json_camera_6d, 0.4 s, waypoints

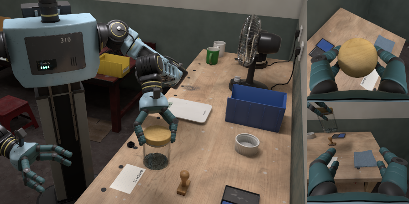R -276 192 826, 89 39 -22, -39 45 -80, 99, tips 19 -58 131, 19 57 131, -19 57 131, -19 -57 131. L 10 105 837, 10 97 -24, -99 6 -14, 65, tips 19 40 130, 19 -41 131, -19 -43 131, -19 42 131. Camera 1527, 1 -87 -49
{"right": {"position": [-0.276, 0.192, 0.826], "rotation": [0.217, -0.801, -0.558, -0.393, 0.452, -0.801], "gripper": 0.099, "thumb": [0.019, -0.058, 0.131], "index": [0.019, 0.057, 0.131], "middle": [-0.019, 0.057, 0.131], "ring": [-0.019, -0.057, 0.131]}, "left": {"position": [0.010, 0.105, 0.837], "rotation": [0.118, -0.248, -0.962, -0.988, 0.064, -0.138], "gripper": 0.065, "thumb": [0.019, 0.040, 0.130], "index": [0.019, -0.041, 0.131], "middle": [-0.019, -0.043, 0.131], "ring": [-0.019, 0.042, 0.131]}}

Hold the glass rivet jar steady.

{"right": {"position": [-0.266, 0.215, 0.848], "rotation": [-0.058, -0.873, -0.484, -0.216, 0.485, -0.848], "gripper": 0.100, "thumb": [0.019, -0.058, 0.131], "index": [0.019, 0.058, 0.131], "middle": [-0.019, 0.058, 0.131], "ring": [-0.019, -0.058, 0.131]}, "left": {"position": [-0.139, 0.149, 0.815], "rotation": [-0.118, -0.244, -0.963, -0.985, -0.091, 0.144], "gripper": 0.051, "thumb": [0.019, 0.003, 0.119], "index": [0.019, 0.014, 0.108], "middle": [-0.019, 0.015, 0.107], "ring": [-0.019, -0.014, 0.108]}}
